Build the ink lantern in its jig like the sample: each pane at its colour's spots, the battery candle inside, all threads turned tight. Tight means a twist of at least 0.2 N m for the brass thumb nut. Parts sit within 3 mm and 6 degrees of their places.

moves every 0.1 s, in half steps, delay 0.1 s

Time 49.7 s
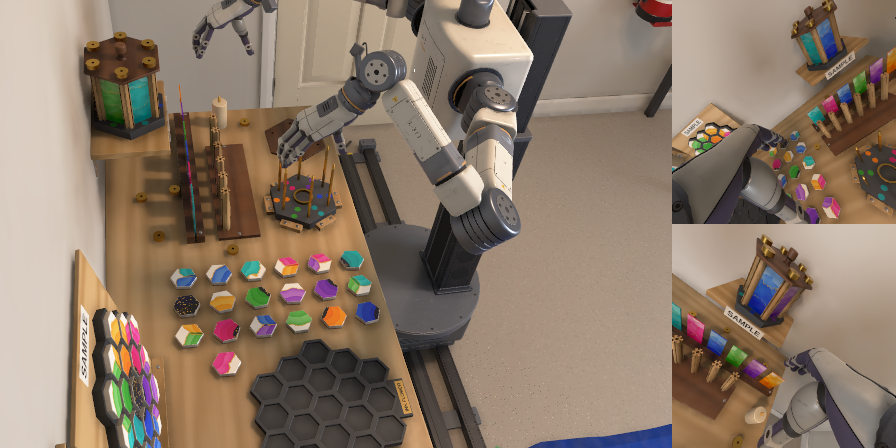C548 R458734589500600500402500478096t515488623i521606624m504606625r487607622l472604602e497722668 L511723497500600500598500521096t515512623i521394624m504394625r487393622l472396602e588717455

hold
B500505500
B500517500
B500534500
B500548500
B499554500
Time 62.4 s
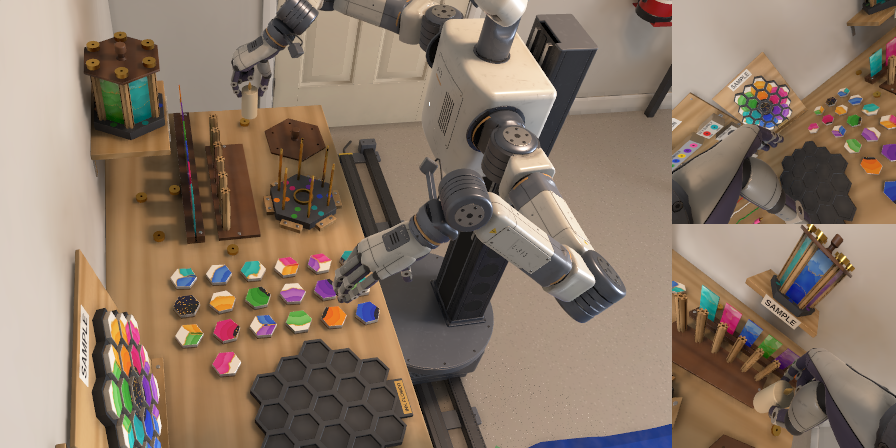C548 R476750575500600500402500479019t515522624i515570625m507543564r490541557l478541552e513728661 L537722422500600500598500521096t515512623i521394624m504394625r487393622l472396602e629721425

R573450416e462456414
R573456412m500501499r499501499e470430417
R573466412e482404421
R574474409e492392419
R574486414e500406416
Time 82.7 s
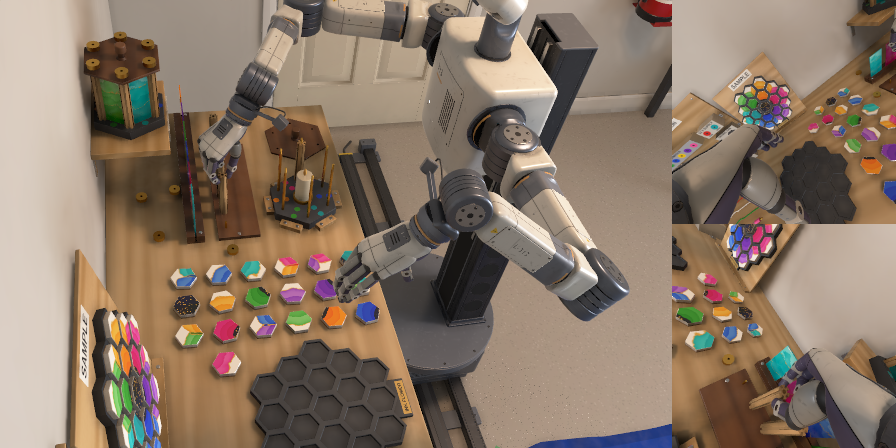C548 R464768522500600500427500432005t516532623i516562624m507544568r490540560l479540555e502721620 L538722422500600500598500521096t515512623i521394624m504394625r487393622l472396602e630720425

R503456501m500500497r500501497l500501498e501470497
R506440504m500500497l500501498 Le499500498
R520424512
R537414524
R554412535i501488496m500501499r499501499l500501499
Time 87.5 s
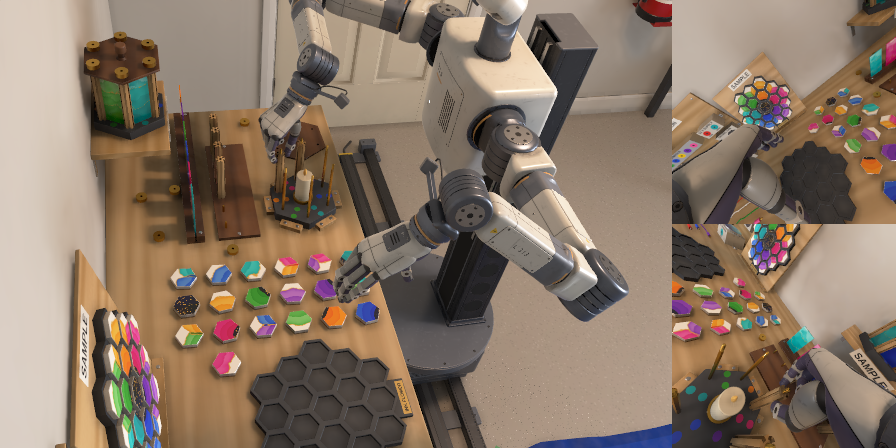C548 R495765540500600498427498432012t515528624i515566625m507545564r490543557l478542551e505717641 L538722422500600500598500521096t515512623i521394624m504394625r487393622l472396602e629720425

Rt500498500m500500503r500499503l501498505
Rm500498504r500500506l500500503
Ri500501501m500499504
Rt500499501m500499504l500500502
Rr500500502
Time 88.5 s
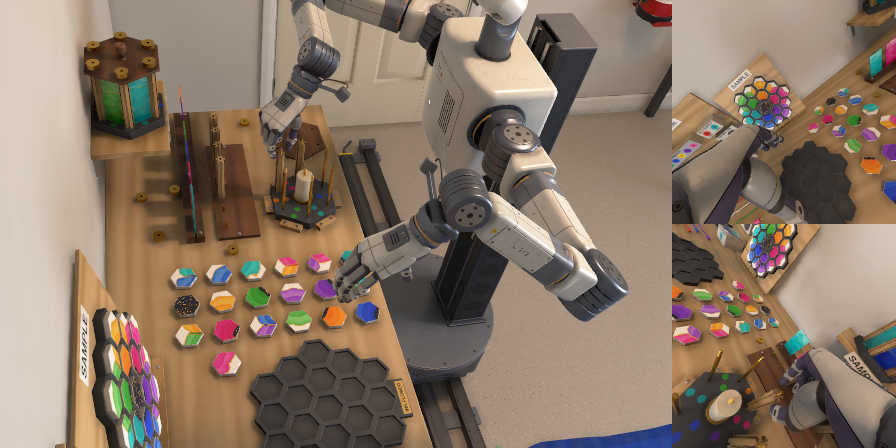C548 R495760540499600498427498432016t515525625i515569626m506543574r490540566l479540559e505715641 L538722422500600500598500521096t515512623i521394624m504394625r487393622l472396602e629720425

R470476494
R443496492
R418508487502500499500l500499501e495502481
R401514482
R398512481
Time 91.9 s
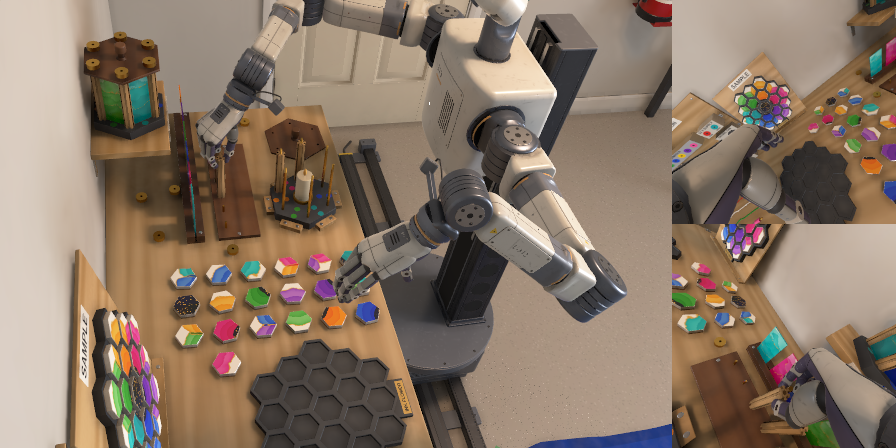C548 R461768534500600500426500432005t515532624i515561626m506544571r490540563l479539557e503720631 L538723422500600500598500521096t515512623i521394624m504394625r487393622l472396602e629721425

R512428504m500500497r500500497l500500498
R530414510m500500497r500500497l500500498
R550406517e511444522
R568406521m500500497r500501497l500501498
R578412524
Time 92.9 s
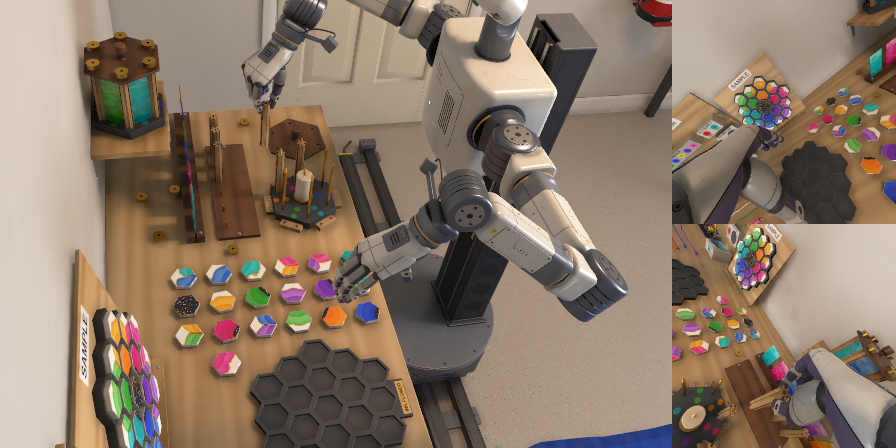C548 R488731542500600500426500432006t515532625i515561626m506545564r490541557l479541552e508701640 L538723422500600500598500521096t515512623i521394624m504394625r487393622l472396602e629720425

R612482512m500500499r500502499e514466508
R604496509e508476499
R593506507e506478493
R574510503
R552514501
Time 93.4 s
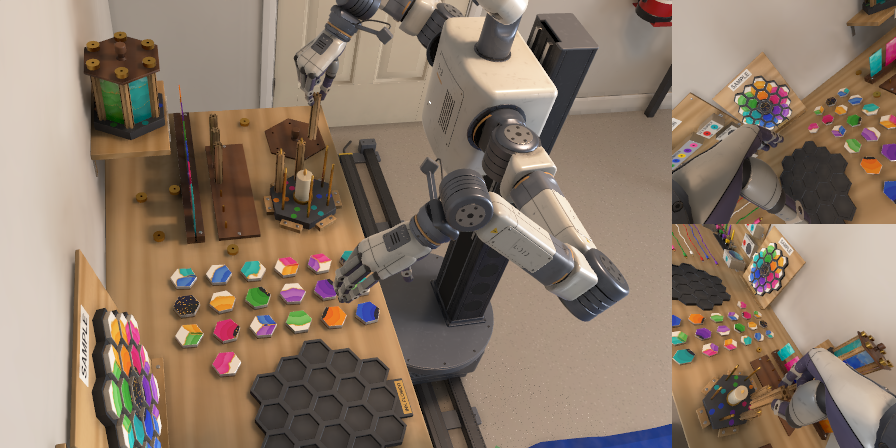C548 R514727545500600500426500432006t515532625i515561626m506545563r490543556l478541551e511693642 L538722422500600500598500521096t515512623i521394624m504394625r487393622l472396602e629720425

R528518500
R511520500
R502514499
hold
hold
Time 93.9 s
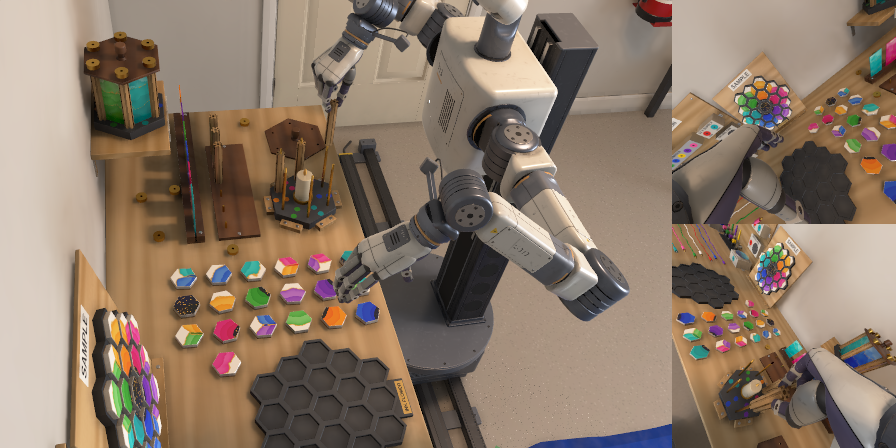C548 R521731545500600500426500432006t515532625i515561626m506545563r490543556l478541551e510692640 L538723422500600500598500521096t515512623i521394624m504394625r487393622l472396602e630720425

hold
hold
R498506501
R497510499500502500500
R497512499
R500510500
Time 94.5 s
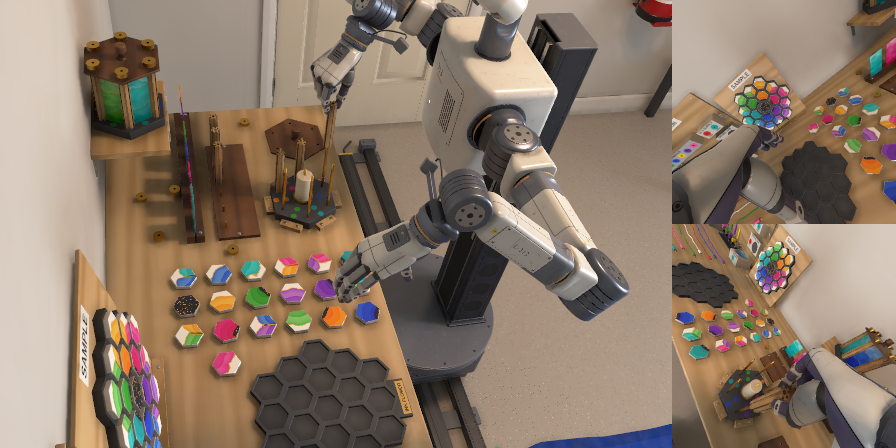C548 R521732545500600500426500433006t515532625i515561626m506545563r490543556l478541551e510693640 L538722422500600500598500521096t515512623i521394624m504394625r487393622l472396602e630720425

hold
hold
R500500500
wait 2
R500512500
R500524500
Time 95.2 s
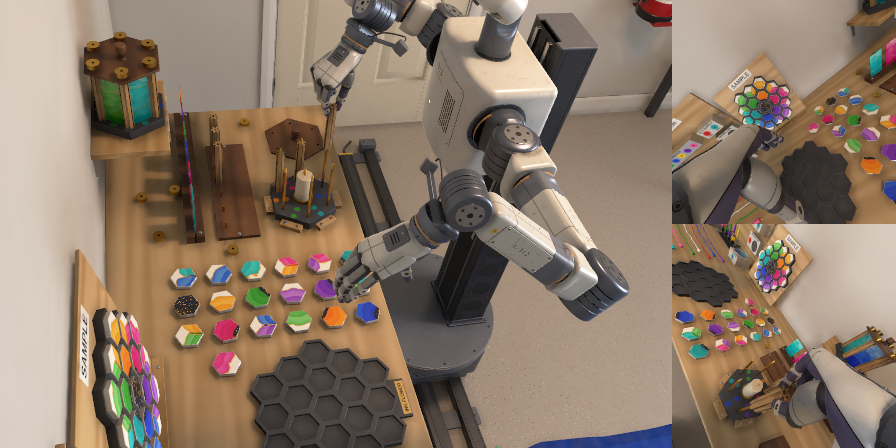C548 R521733545500600500426500433006t515532625i515561626m506545563r490543556l478541551e510693640 L538722422500600500598500521096t515512623i521394624m504394625r487393622l472396602e630720425

R500544500
R500558500
R500574500
R500582500e488540496
R500584500e489540498
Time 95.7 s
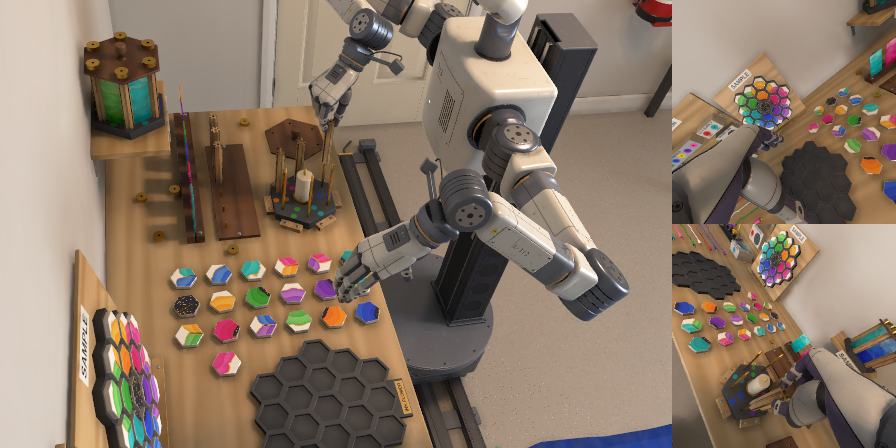C548 R521746545500600500426500433006t515532625i515560626m506545563r490543556l478541551e508699640 L538722422500600500598500521096t515512623i521394624m504394625r487393622l472396602e630720425

R500582500e490540495
R500570500
R500554500
R500538500
R500524500t501511497i502489497
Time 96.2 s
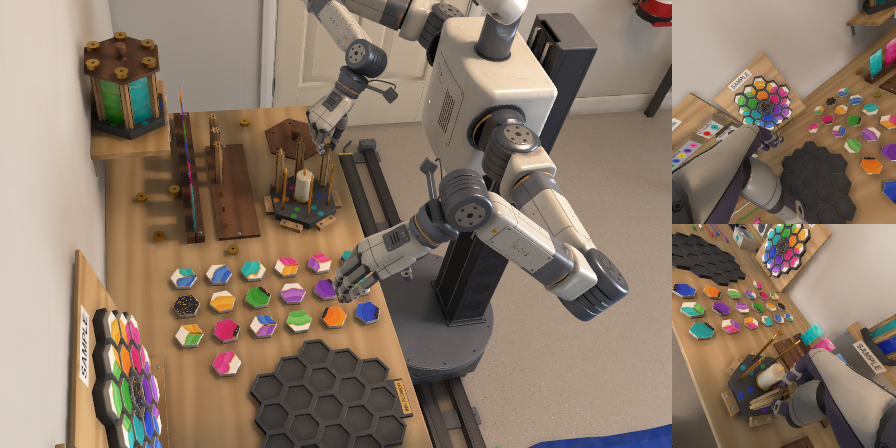C548 R521763545500600500426500433006t515532625i515560626m506545563r490543556l478541551e505709639 L538722422500600500598500521096t515512623i521394624m504394625r487393622l472396602e629720425

R499512498t501504499i501496499
Rt500499500i500501500
Rt500497500i499503500
Rt500495500i499505500
Rt500493499i499508499m500499505r500498504l500500503
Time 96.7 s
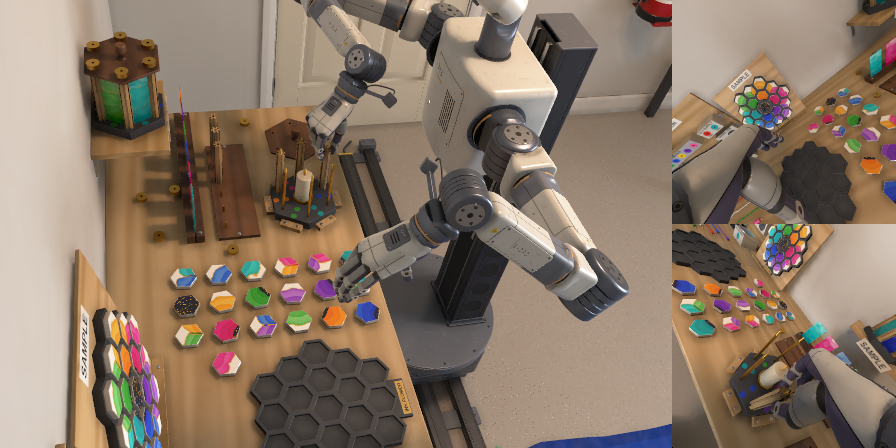C548 R521766545500600500426500433010t515529625i515563626m506545563r490543556l478541551e505711638 L538722422500600500598500521096t515512623i521394624m504394625r487393622l472396602e629720425

Rt500496500i500506500m500499504r500499503l500499503
Ri500503500m500499508r500498507l501498506
Rt500501500m500500505r500499504l500499504
Rr500500504l500500503
Rm500500502r500500502l500500502
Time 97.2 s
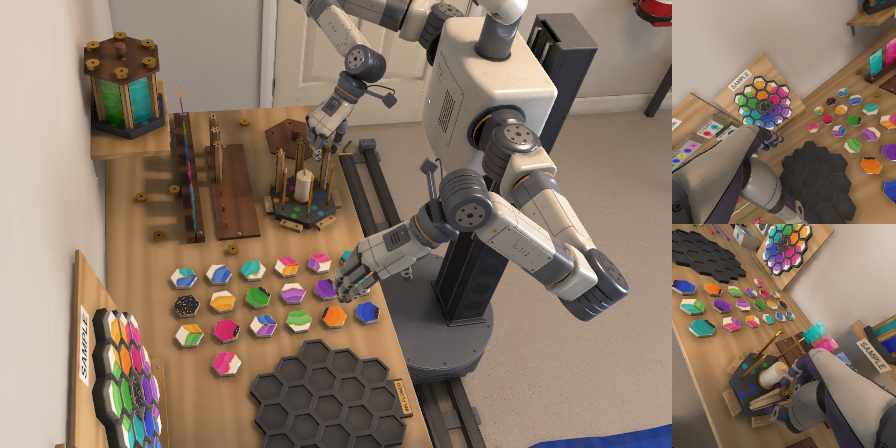C548 R521766545500600500426500433017t515525625i515569626m506544570r490541562l478540557e505711638 L538722422500600500598500521096t515512623i521394624m504394625r487393622l472396602e629720425

Rm500500502r500500502
Rm500500502r500500502
Rm500500502r500500502l501500501
R500490500m500500502r500499501
R500472500r500499501
R500458500l500499501
R500454500
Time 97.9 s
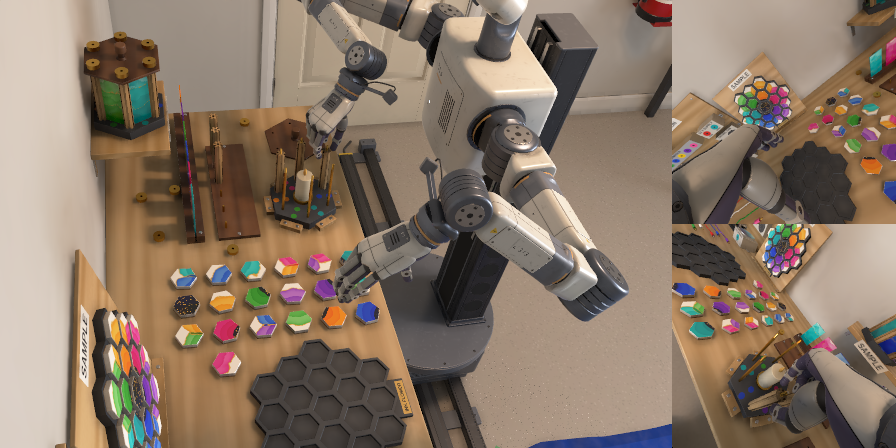C548 R521762545500600500426500433016t515525624i515569626m506543574r490540566l479540559e505710639 L538723422500600500598500521096t515512623i521394624m504394625r487393622l472396602e629720425

R485460501
R460468502
R429478504e510496531
R403486505e510504531
R386492505e508510531
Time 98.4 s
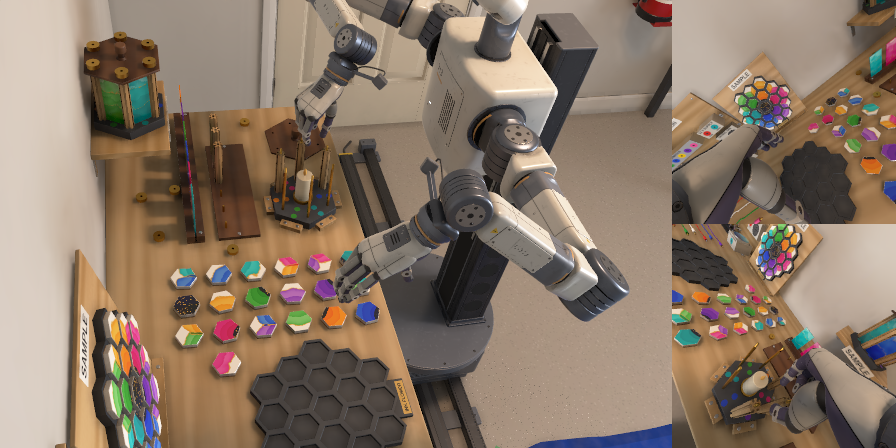C548 R511754546500600500426500433016t515525624i515569626m506543574r490540566l479539560e507706642 L538722422500600500598500521096t515512623i521394624m504394625r487393622l472396602e629720425

R379500504
R379506502501498502500
R380512501
R385518502e495518491
R389522502e493518488
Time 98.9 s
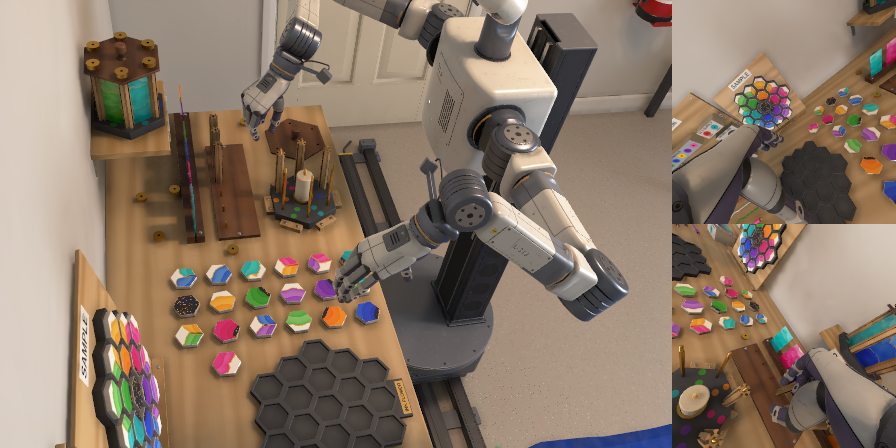C548 R482755546500600501427501432016t515525624i515569626m506543574r490540566l479539560e507710646 L538722422500600500598500521096t515512623i521394624m504394625r487393622l472396602e629720425

R399522500e492520484
R416518500e492520484
R437514499e494512483
R457510499e496508489
R476506499e498506494
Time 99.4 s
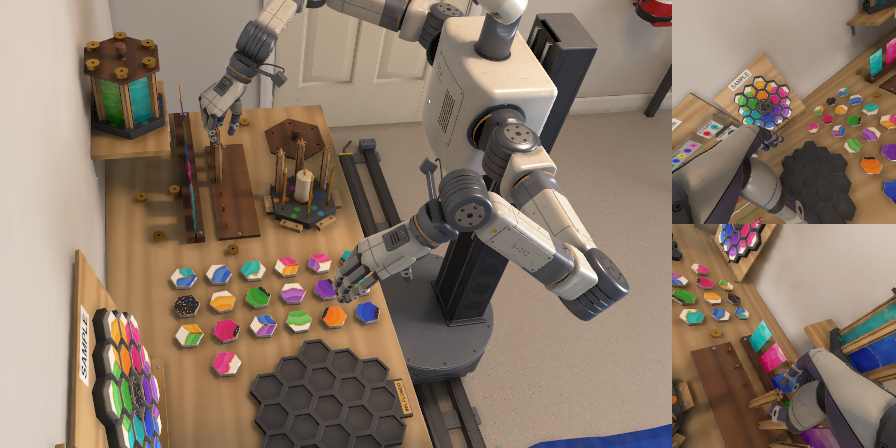C548 R461760546500600501427501432016t515525624i515569626m506543574r490540566l479539560e505714642 L538723422500600500598500521096t515512623i521394624m504394625r487393622l472396602e630720425

hold
hold
hold
hold
hold
R501512502
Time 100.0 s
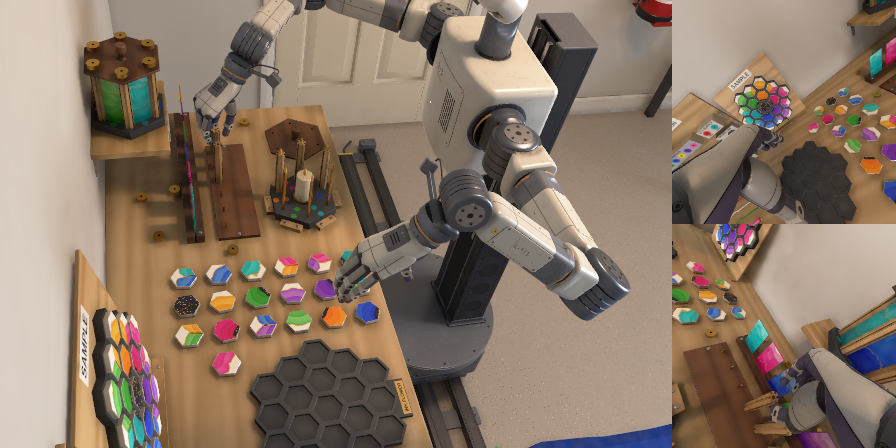C548 R459760546500600500427500432016t515525624i515569626m506543574r490540566l479539560e505715641 L538723422500600500598500521096t515512623i521394624m504394625r487393622l472396602e630719425

R501526502500498500500t500501500i500497499
R501536502i500498500
R498536501
R500530500t501505499i501495499r500500499l500501499
R500520500t500501500i500499500r500500501l500501500
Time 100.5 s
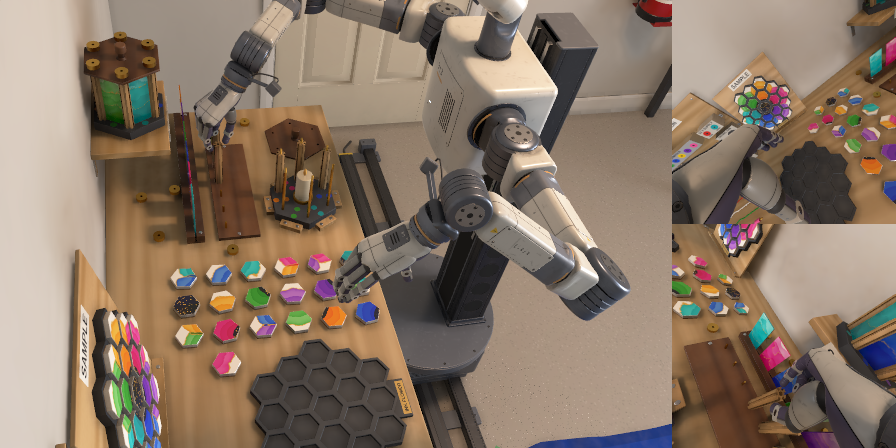C548 R459767546500600500427500431014t515526624i515567626m506543574r490540566l479539560e505718641 L538722422500600500598500521096t515512623i521394624m504394625r487393622l472396602e630719425

R500508500r500500501
R500504500r500500501
hold
Rt500504500i500494500
Rt500505500
Rt500505500i500493500
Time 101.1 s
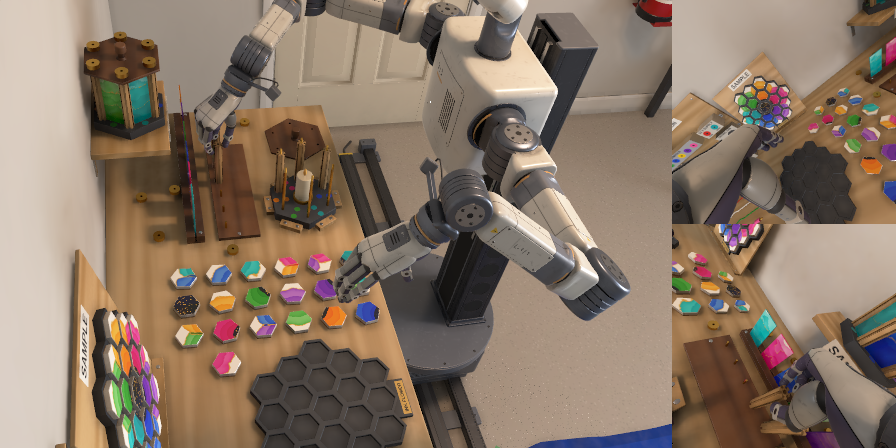C548 R459769546500600500427500432013t515527624i515566626m506543574r490540567l478540560e505720641 L538722422500600500598500521096t515512623i521394624m504394625r487393622l472396602e630719425

Rt500502500i500497500
Rt500504499i501493498r500500499l501500499
Rt501510497i502488496m500500497r500500497l501500498
Rt502515495i503485494l501500497
Ri502487495m500500497r500500497
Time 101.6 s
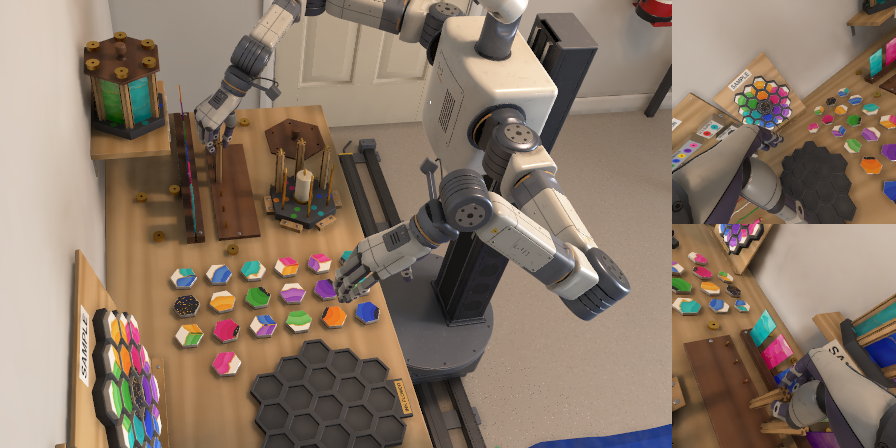C548 R459769546500600500427500432007t515530625i516560626m506544573r490540566l479540559e505720641 L538722422500600500598500521096t515512623i521394624m504394625r487393622l472396602e630719425

R500492500t501516495i502486495m500500497r500500497l500500498
R500476500t501515496m500500497r500500497l500500498
R504456499m500500497r500500497l500500498e502472499
R507440495
R522428485m500500497r500500497l500501498
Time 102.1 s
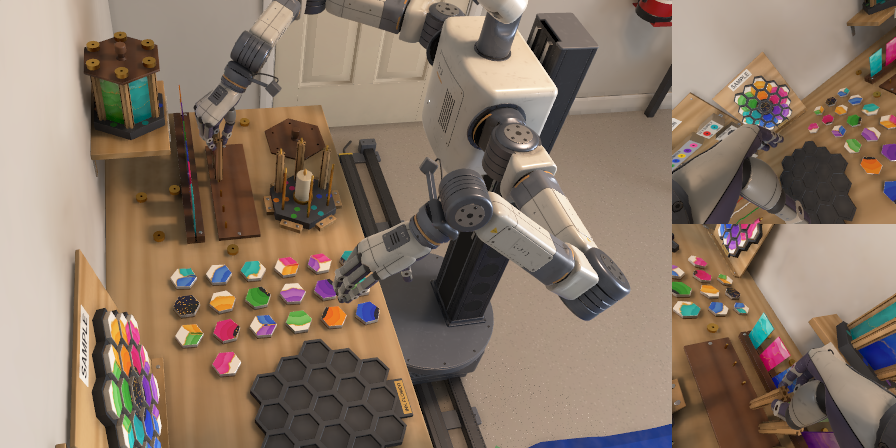C548 R459764546500600500427500432006t515531624i516560625m507544569r490540561l479540555e505717641 L538723422500600500598500521096t515512623i521394624m504394625r487393622l472396602e630720425

R543420473
R562418461
R572424453m500500497r500501498l500501498e502450471
R577428449e502450465
R579432448e504448460
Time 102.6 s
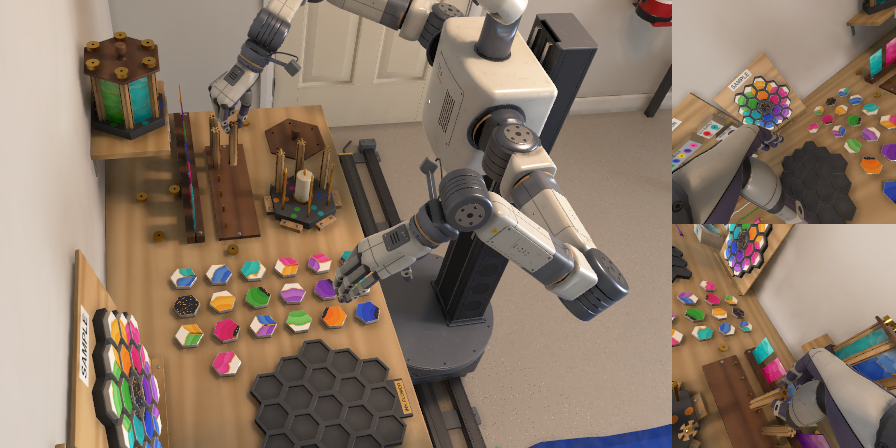C548 R470746539500600500427500432006t515531624i516560625m507544565r490540558l478541553e505707637 L538722422500600500598500521096t515512623i521394624m504394625r487393622l472396602e629720425

R579436450m500501499r499501499l500501499
R581440454
R577448460
R569460467r500502499
R553480477
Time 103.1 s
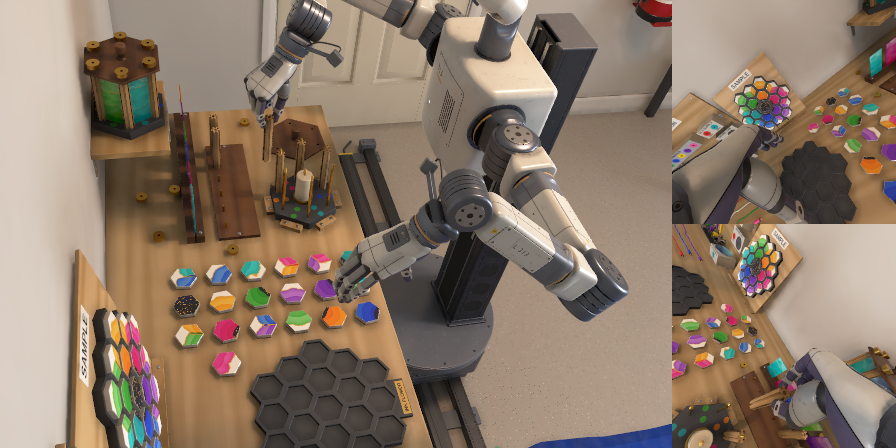C548 R490730528500600500427500432006t515531624i516560625m507545563r490541556l478542551e507695627 L538722422500600500598500521096t515512623i521394624m504394625r487393622l472396602e629720425

R537498486
R523512493
R509520496
R502518499
hold
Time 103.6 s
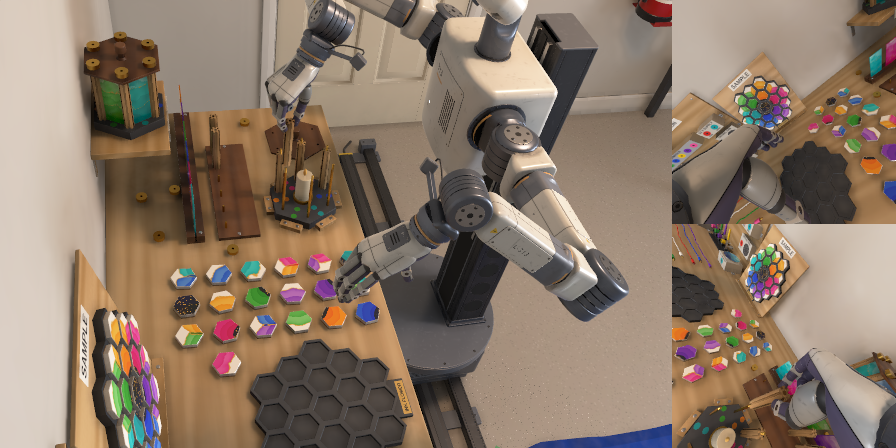C548 R498730524500600500427500432006t515531624i516560625m507545563r490543556l478542551e507693623 L538722422500600500598500521096t515512623i521394624m504394625r487393622l472396602e629720425

hold
hold
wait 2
R498506501500504500500
R498510501500506500500
R501512502e501496497
